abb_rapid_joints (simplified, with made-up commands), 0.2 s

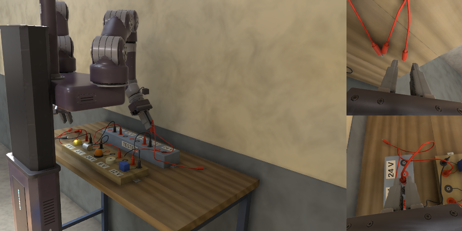R joints -41 51 19 109 -54 39 -1, 317 -113 979, 6 -62 -78, -99 -11 1, 11. L joints 71 23 90 62 -51 -21 11, 223 480 886, 36 21 -91, -51 86 0, 27. Torso joints 880. Base. Camera -512 -1049 1348, 70 67 -25, 70 -71 5
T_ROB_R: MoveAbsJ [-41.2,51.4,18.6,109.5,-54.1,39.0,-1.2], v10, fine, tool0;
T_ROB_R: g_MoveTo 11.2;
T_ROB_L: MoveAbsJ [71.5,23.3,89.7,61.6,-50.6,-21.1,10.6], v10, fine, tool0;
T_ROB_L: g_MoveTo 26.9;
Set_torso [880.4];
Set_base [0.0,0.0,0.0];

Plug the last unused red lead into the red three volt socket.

T_ROB_R: MoveAbsJ [-42.4,52.7,18.4,108.4,-53.5,40.4,-1.3], v30, fine, tool0;
T_ROB_R: g_MoveTo 0.4;
T_ROB_L: MoveAbsJ [71.5,23.2,89.7,61.6,-50.6,-21.1,10.6], v10, fine, tool0;
